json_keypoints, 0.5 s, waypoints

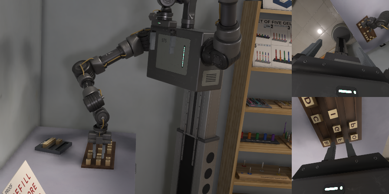R 399 -171 810, 0 0 -100, -80 60 0, 31. L 299 105 1378, 0 0 -100, 0 -100 0, 110. Camera 1383 1297 1562, -63 -74 -24, -77 63 8
{"right": {"points": [399.2, -170.9, 930.0, 419.9, -186.4, 810.1, 379.1, -156.1, 809.9]}, "left": {"points": [299.0, 104.8, 1498.1, 299.0, 39.7, 1378.2, 298.9, 169.7, 1378.1]}}

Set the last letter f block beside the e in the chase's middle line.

{"right": {"points": [400.1, -171.3, 906.3, 420.8, -186.8, 786.4, 380.0, -156.5, 786.2]}, "left": {"points": [298.9, 104.9, 1498.1, 299.1, 39.8, 1378.2, 298.8, 169.8, 1378.1]}}
